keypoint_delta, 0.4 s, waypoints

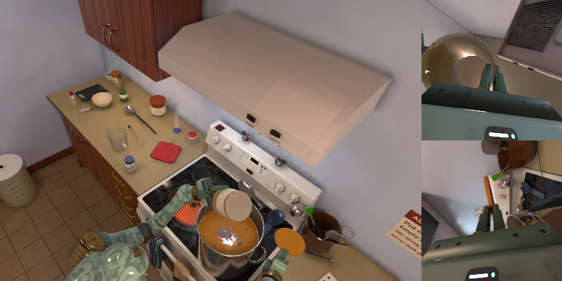R 348 1015 462, 53 26 80, -15 97 -22, 8. L 121 913 671, 76 -59 -27, -33 -70 63, 7. Base. Camera 1375, 5 69 72, 100 -7 0

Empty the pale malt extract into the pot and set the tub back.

R500500500499508498501492502 L500500500502504496498495504
